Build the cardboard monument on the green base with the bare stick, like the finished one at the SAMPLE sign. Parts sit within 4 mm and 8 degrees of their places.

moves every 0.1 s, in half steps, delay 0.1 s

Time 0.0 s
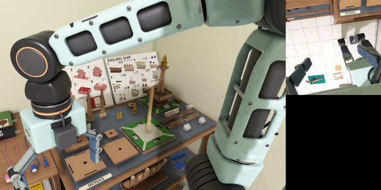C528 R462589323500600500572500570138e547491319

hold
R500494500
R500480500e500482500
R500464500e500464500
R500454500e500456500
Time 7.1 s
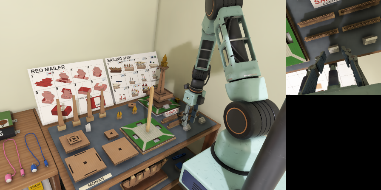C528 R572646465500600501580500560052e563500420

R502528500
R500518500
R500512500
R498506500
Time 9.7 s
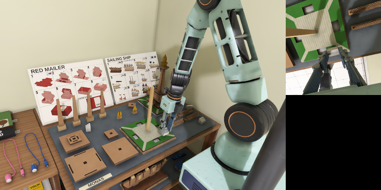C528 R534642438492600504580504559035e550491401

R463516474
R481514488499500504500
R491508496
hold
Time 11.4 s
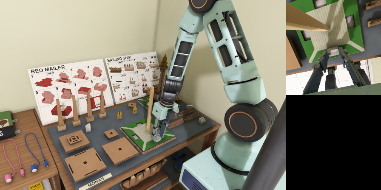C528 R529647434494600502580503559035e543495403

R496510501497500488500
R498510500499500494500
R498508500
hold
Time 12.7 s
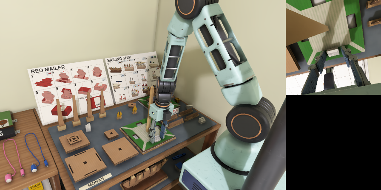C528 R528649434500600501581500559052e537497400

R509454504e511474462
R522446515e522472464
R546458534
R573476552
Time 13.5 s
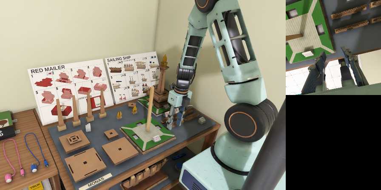C528 R555640453500600500580500560052e552494407

R607512578
R606508576
R604502575
R602498575e542526545
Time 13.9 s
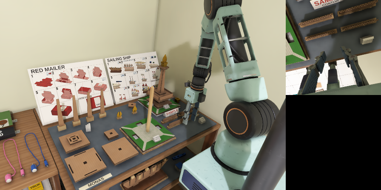C528 R579642469500600500580500560052e564500420

R594498571502498500500e538528542
R584502561e537530538
R559512545e530528529
R536516528
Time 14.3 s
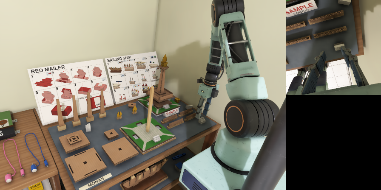C528 R597643482500600500579500561052e572506429

R516512513
hold
hold
hold
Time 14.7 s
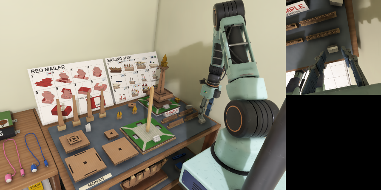C528 R599644484500600500579500561052e573508430

hold
R500512500502502500500
R498524499500504500500
R500528498
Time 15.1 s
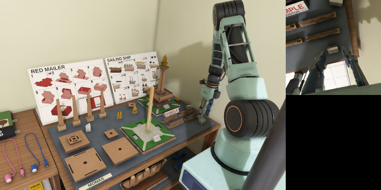C528 R598647483500600500580500560052e573509431

R500524500
R502518500
R500510502
R498506500
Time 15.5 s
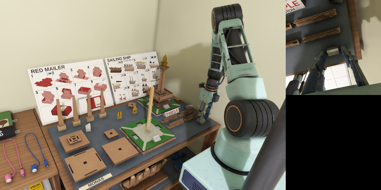C528 R599651483500600500580500559052e574512433

hold
R500500500
hold
R500500500502500500480
hold
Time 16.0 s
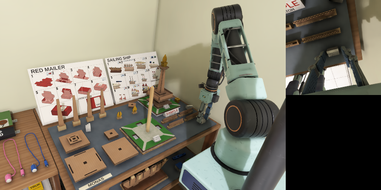C528 R599651484500600500580500559052e574512433

hold
hold
hold
hold
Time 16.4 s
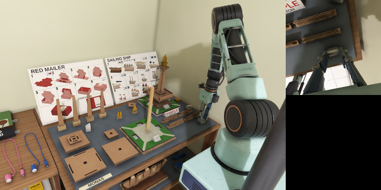C528 R598651483500600501580499559035e574512433

R500498500498500500496
R500492500
R498484499500498500500
R482468494500488500500
R464458487500476502500
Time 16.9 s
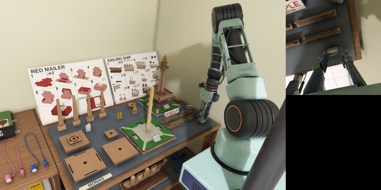C528 R598649483500600501579499561035e573509431

R443456477500462502500
R427460473499450502500
R421470473499446502500
R421480473499444504500
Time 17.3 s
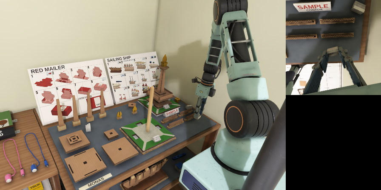C528 R585640479499600501557500582035e570501423

R425488472497444505500
R425496474497444505500
R426500476497444505500
R428502475497446505500
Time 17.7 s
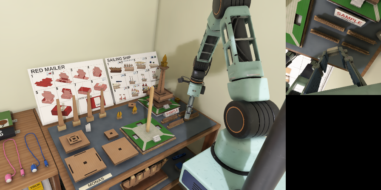C528 R568637473496600498518503598035e567498419

R427506473497444505500e478500495
R425510474499444502500e475504498
R420512471497444503500e474506503
R418514471497446503500e472510505
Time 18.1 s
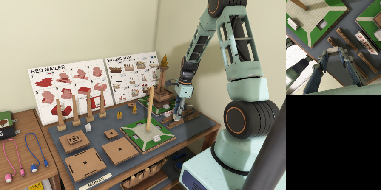C528 R552639467495600494476504597035e562498419

R421516473497452503500
R430518477498460500500
R448520482498472500500
R468520489499484502500
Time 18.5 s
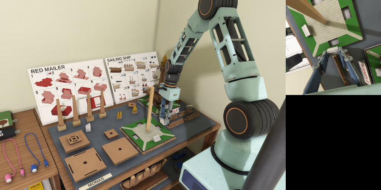C528 R535643462497600490445507583035e556502420

R484514496499492502500
hold
hold
R500500500
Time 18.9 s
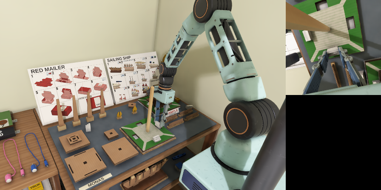C528 R532645461497599489441507580035e555503421

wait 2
R500502500
R502508500
R502510501
hold
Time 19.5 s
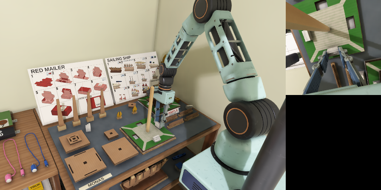C528 R532646461497599489441507580035e555504422

R500504502
R501502504
R501502504504500499500
R500502500508500498500
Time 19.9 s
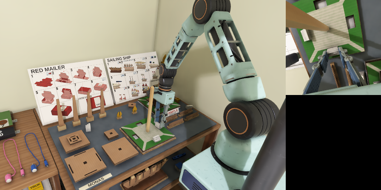C528 R532647461497599490441506580035e555504422

R500504498512500497500
R499508496512500497500
R499510496510500498500
R500510498506500499500
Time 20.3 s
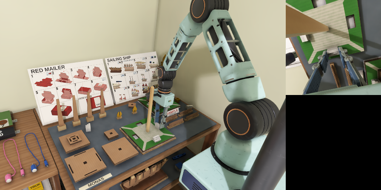C528 R532648460499600499441501581035e551503419

R500508498504500499500
hold
hold
R500502500500500500517
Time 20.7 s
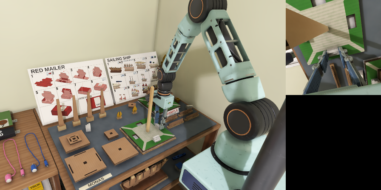C528 R532649460500600501441499581035e550503419

hold
hold
hold
hold
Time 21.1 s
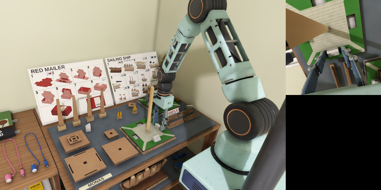C528 R532650460500600501441499581052e550503419

hold
R500486500
R502472501
R514468513
R526474529
